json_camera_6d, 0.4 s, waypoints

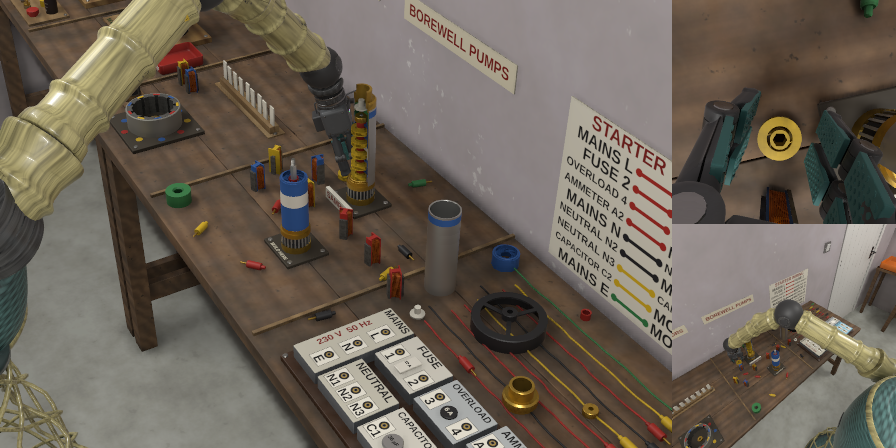R 33 -140 2216, 28 77 57, 2 59 -80, 50. Base. Camera 1248, -1 -80 -59
{"arm": {"position": [0.033, -0.140, 2.216], "rotation": [0.961, -0.234, -0.148, 0.021, 0.593, -0.805], "gripper": 0.050}, "base": [0.000, 0.000, 0.000]}

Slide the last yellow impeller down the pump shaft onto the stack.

{"arm": {"position": [0.038, -0.127, 2.224], "rotation": [0.960, -0.235, -0.149, 0.021, 0.594, -0.804], "gripper": 0.050}, "base": [0.000, 0.000, 0.000]}
